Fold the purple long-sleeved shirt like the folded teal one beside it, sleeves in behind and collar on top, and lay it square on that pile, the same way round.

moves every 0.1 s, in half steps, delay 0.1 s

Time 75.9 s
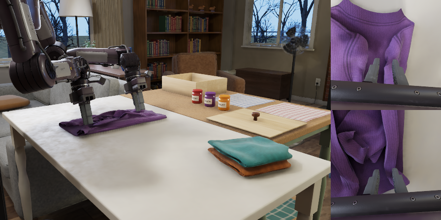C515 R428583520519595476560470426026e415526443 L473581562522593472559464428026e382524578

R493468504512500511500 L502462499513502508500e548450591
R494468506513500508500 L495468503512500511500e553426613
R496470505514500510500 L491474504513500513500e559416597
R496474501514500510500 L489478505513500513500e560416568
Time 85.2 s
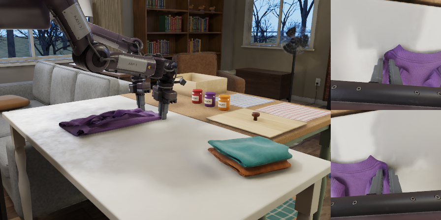C515 R496590560492599510562513423012e442518487 L472590590508599491562488423011e399492584

hold
R499506496500500500497
hold
L494504499
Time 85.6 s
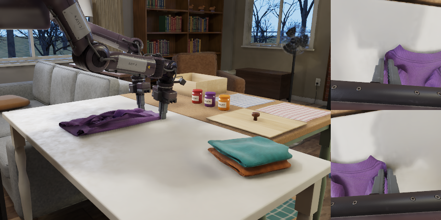C515 R496590560492599510562513423006e442518487 L472590590508599490562488423007e400492584

R498508497 L496504498
R496506498
R496506498 L496504498
R496506501 L498504497
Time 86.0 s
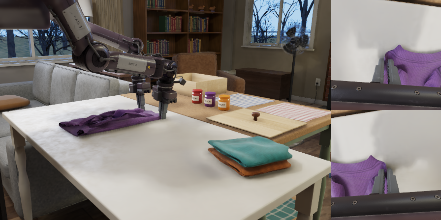C515 R496590560492599510562513423005e442519487 L472590590508599491562488423007e400492584

R496506501 L498504494
R496506501
R496506501 L498502494
hold
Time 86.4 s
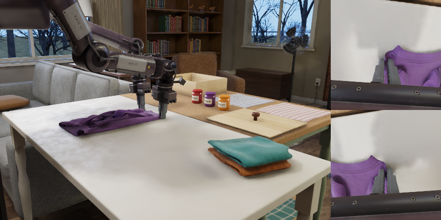C515 R496590561492599510562513423005e442518488 L472590590507599491562488423007e400491583

L498502497500500500497
hold
hold
R496506498
L496502498500500500508
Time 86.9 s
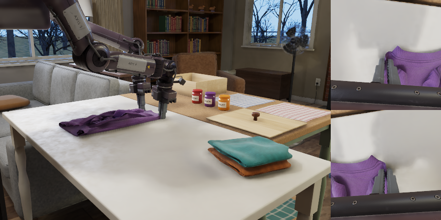C515 R496590561492599510562513423005e442518488 L473590589507599491562488423004e400491583

L494504499500500500497
hold
hold
L496502498500500500497
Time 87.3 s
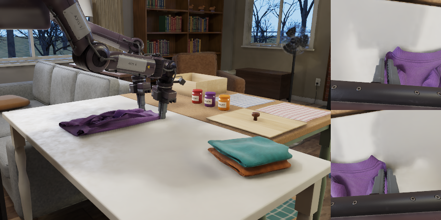C515 R496590561492599510562513423005e442518488 L473590589508599490562488423005e400492583

hold
hold
hold
R496496498499500498497 L494494499503498498500
R493486497501500494500 L494484499505498497504
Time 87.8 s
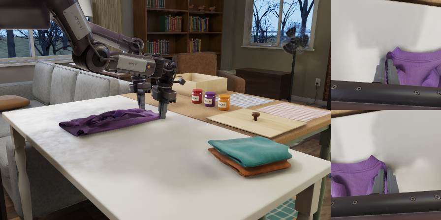C515 R496590561492599510562513423005e442518488 L473590589508599490562488423003e400492583

R492476496503500493500 L493476497506500494500
R494468494504500492504 L492468496504500492500
R493464493506500494500 L488464493504500492500
R490462492507500493504 L490460492507500493500
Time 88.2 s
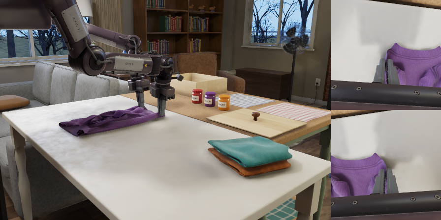C515 R495585561496599512563512423004e439521484 L472585589512599494562488423004e393493590

R489460491506500491500 L488458489507500493500
R485458488506500491500 L484458487506500491500
R483456485507500493500 L480456484506500491500
R478454481507498493500 L479454483507500493500
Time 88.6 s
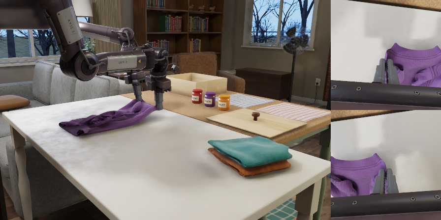C515 R493577559503599517564512424004e434524479 L469576587518598499562488422004e384493596

R474454479506500491500 L475454480507500493500
R473456477504500492500 L472456475506500494500
R469458475506500494500 L468458473504500492500
R465460473507500493500 L467460472506500491500e471494517
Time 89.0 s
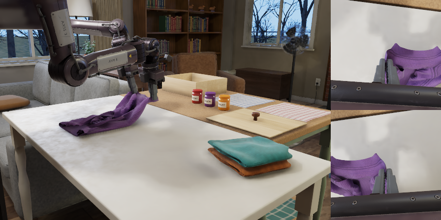C515 R487567554509597522564511424004e428527471 L464566583524597504561489422004e376493600

R463462469506500491500 L463462469507500493500
R462464468506500491500 L461464466506500494500
R458468465506500494500 L458468465506500494500e479482516
R457472464506500494500 L458472465506502494500e483474518
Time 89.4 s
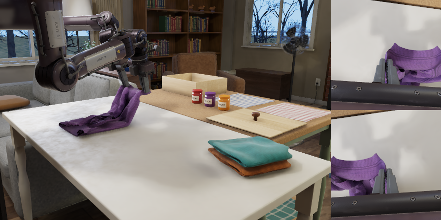C515 R479558548515595527565511425004e423529460 L456558576530595509561488421004e369492603

R457478464506500494500 L457478464506502494500e488472518
R455482465504498495500 L454482463506500494500e491478515
R455486465504498495500 L454486463506500494500e494476513
R457490464504500495500 L457490464504500495500e498482508
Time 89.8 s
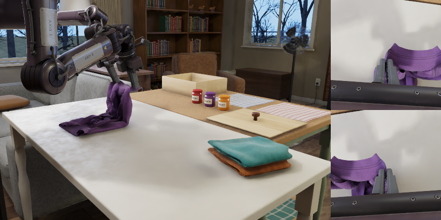C515 R470553541519593530566511426004e420529446 L447553569535593513560489420004e366487607

R460494464504500495500 L458494465502500496500e497492502
R461498466505500497500 L461498466503500498500e502496503
R460500469505500497500 L462500468503500498500e509490503
R462502472502500496500 L463502469503500498500e510496501
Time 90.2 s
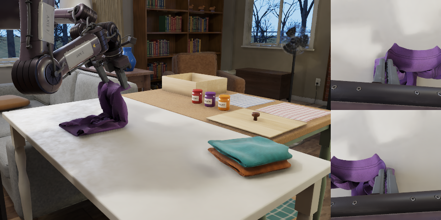C515 R461552533522591534566511426004e423525431 L437552561538591515559489420004e365484609

R468506473502500496500 L467506472502500496500e501510494
R470508477 L472508475502500496500e488534486
R472506480502500499500 L474508479503500498500e480552480
R476506482 L476506482e479544483
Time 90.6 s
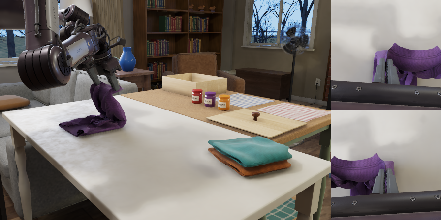C515 R454553527525590535566511426004e434519419 L430553555540590517559489420004e365487607

R485504488502500499500 L486504490502500499500e488520493
hold
hold
hold
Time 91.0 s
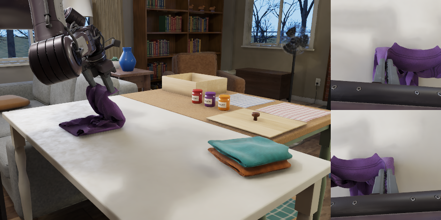C515 R451554525526590536566511426004e441515415 L427554553541589518559489420004e363493605

hold
hold
hold
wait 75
Re504502507
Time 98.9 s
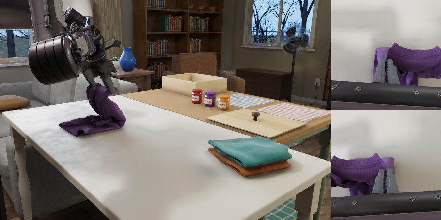C515 R451554525526590536566511426004e441515415 L427554553541589518559489420004e363492605

hold
Re510504512
hold
Re511508517
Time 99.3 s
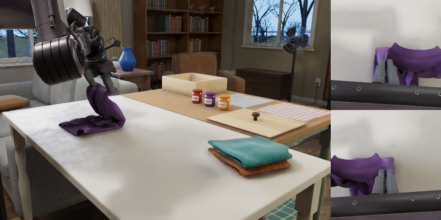C515 R450554525525590536567511426004e442516417 L427554553541589518559489420004e363492605

Re512508521
Re510510522
Re508510523
Re508510526
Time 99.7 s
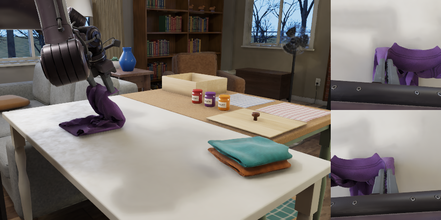C515 R450554525525590536567511426004e444517420 L427554553541589518559489420004e363492605

Re509510528
Re510508527 L496500498
R491502494501500497500 L490502492501500497500
R482506488 L482506488e482514495
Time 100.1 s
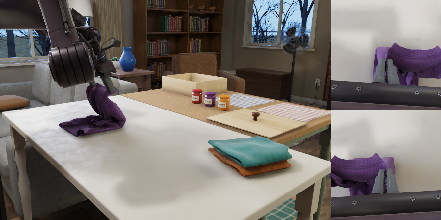C515 R450554525526590536567511426004e446519426 L427554553541589518559489420004e363493605

R479508483502500496500 L477508484502502496500e480520487
R475508480505500497500e508490487 L473510482504502495500e480522487
R472512480505500497500e506490487 L472512480504500495500e477526484
R470516479504500495500e516488495 L472516475504500495500e478512493
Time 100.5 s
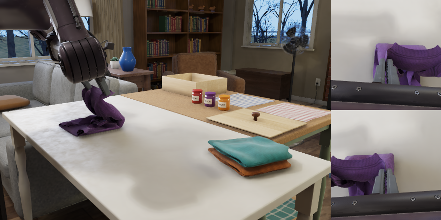C515 R446556521528588538567511427004e453516424 L422557550544588520558489419004e359497603

R472520480504500492500e509492496 L472520475504500495500e498478516
R471524478504500495500e493496490 L473522477504500495500e533452528
R473528477504500495500e488498482 L473526477504500495500e564444525
R473530477506500494500e485498481 L473530477504500495500e581452511
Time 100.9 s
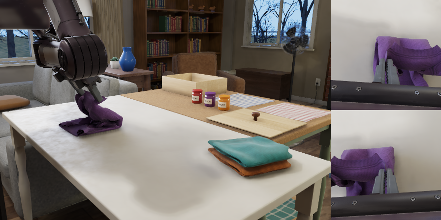C515 R439562516532585541567510427004e453514422 L416562544548585523558489419004e363491606

R473532477506500494500e479498476 L472534480504500495500e583466495
R474534479504498495500e470498472 L473536482504502495500e579480481
R476536482504500495500e469496470 L476538482504502495500e570492475
R480538484504500495500e478496481 L480538484505500497500e558498471
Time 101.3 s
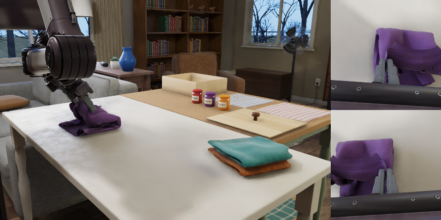C515 R435569512535583544568510428004e449514417 L411569541551582525557490419004e377486604

R482538488504500495500 L482538488505500497500
R483536489504500495500 L483536489502500496500
R486534490 L487534492502500496500
R490534492503500498500 L490532492503500498500
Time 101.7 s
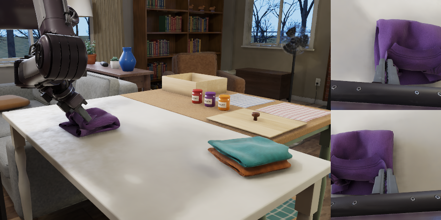C515 R431578509538580546568509427004e445513415 L408578538554580528557490418004e389487597

R491530494 L490530492
R493524493502500499500 L493524493502500499500
R495514496 L495514496
hold
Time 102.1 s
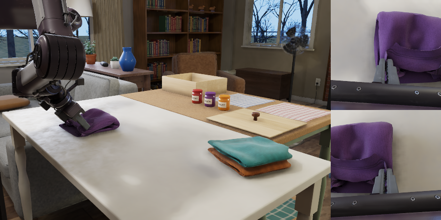C515 R430584508539579548568510428004e444514415 L407584537555578530557491418004e394490591

hold
L500500500
R499500498
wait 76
R498494501501500497500 L498494501
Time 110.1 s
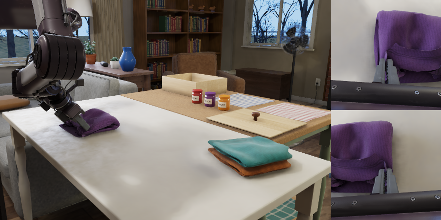C515 R430584508539579548568510428004e443514414 L407584537555578529557491418004e394490591

R501486502 L499488503
R501482502 L502484506499502498500
R504482502 L503482505
R506484506 L506484506
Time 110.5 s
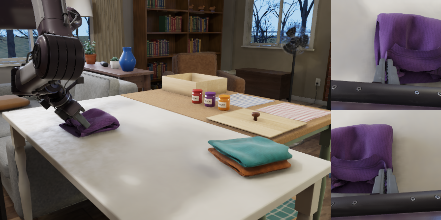C515 R430582509540578548568509428004e443514414 L407582537555578529557490418004e394488592

R508486509 L507488507
R512490511 L509492511
R515494512 L514494514
R517496515 L517496515
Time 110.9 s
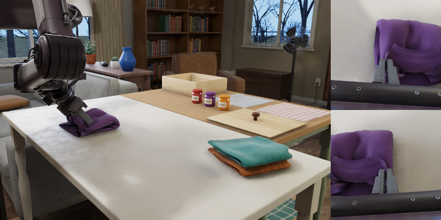C515 R433579511540578548568509428004e444513415 L409579540555578529556490418004e394484595

R517498515e517500511 L517498515
R515500512 L515502512
R511504509 L511506509
R507510507 L509510506
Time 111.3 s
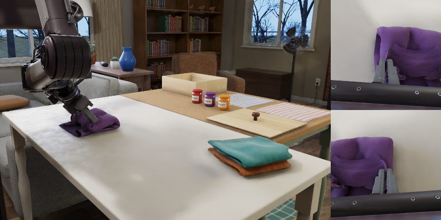C515 R436579513540578548568509428004e447513416 L413579543555578529556490418004e395482595

R506514506 L508514504
R505516504 L505514504
R505514504 L504512502
R501508502 L503508501
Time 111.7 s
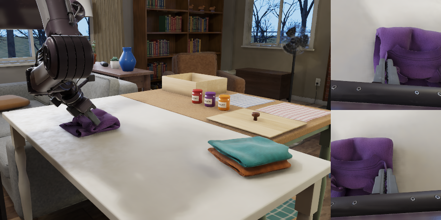C515 R438582515540578548568509428004e448514417 L415582544555578529556490418004e397481594

hold
R497500499 L497500499
hold
hold
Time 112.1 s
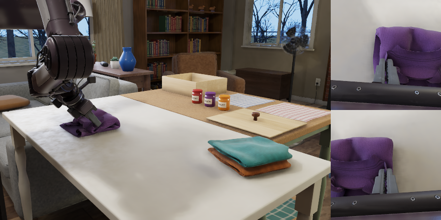C515 R438583515540578548568509428004e448514417 L415583544555578529556490418004e398481593

hold
hold
R500488500 L498490501
R500476500 L497478502
R500468500498500501500 L499468503498500501500
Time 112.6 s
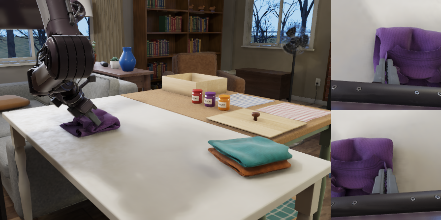C515 R439580515540578548568509428004e448513417 L415580544555578528556490418004e397480595

R499462503 L502462503
R503458505498500501500 L502458503498500501500e452484539
R504456507498500504500 L503456505498498501500e440490544
R507454507498500504500 L504454507497498502500e434496539
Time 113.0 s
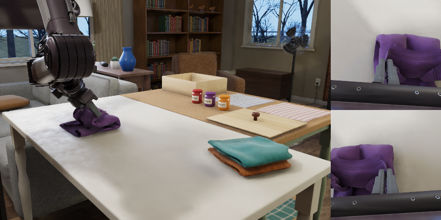C515 R439573516539579547568509428004e448513417 L416573545554580528557490418004e390478601

R510454508497500502500 L509452506498500504500
R515454512497500502500 L515452509498502504500
R517454515496500505500e513508523 L519454514495500503500
R518460517e514508524 L520462516497500502500
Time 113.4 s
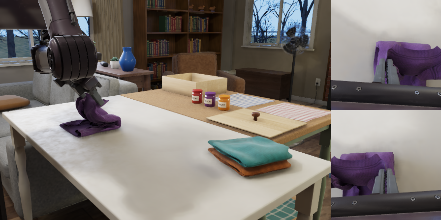C515 R442563518536582545568510428004e449514418 L419562547551582526557490419004e371480609

R518468517498500504500 L518470517497500502500
R517474515 L522470512498500501500e402554476
R519476514497500502500 L522476512498500501500e408564458
R517480515497500502500 L523476513498500501500e426568446
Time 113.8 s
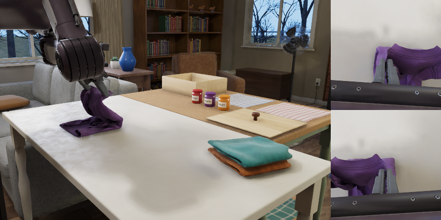C515 R447556522534583543568510427004e452515422 L423556551549584524558489419004e347491607

R518482517498500504500 L524478515498500501500e439572433
R521484517498500504500 L525480517498500501500
R524484518498500504500 L529482522499500503500
R527484523498500504500 L529484526498498504500
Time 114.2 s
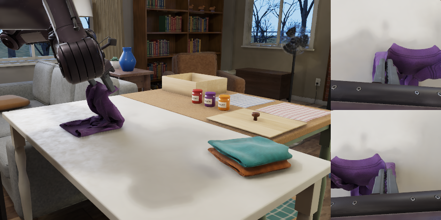C515 R452552527531586541568510427004e449517425 L429552555547585521556489418004e331512586

R530486523497500502500 L529486529498498504500
R530488523497500502500 L530488531498498504500
R530492523498500504500 L530492528
R528494520 L527494523499498503500
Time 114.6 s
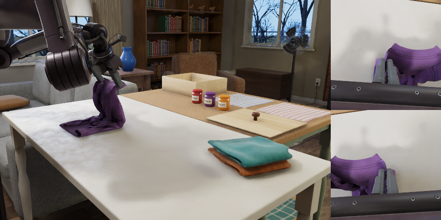C515 R459550532528588539568511427004e440523431 L436550561545587519558489419004e334525559

R522496519498502501500 L523494521499498503500
R517496515 L516496513
R510498508500500500500 L510496508500500500500
hold
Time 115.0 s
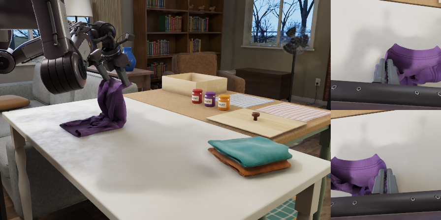C515 R463549536528588538567510426004e438525435 L440550564543588519558489420004e340528550

hold
R496498498500500500500
R499498498
hold
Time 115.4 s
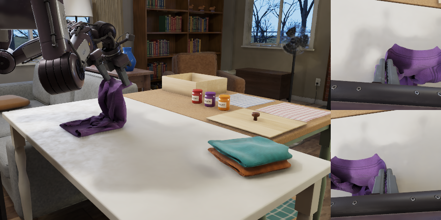C515 R463549536528588538567511426004e437525435 L440549564543588519558489419004e341528549

hold
hold
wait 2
R491500494 L491502494
R484504487 L484504487
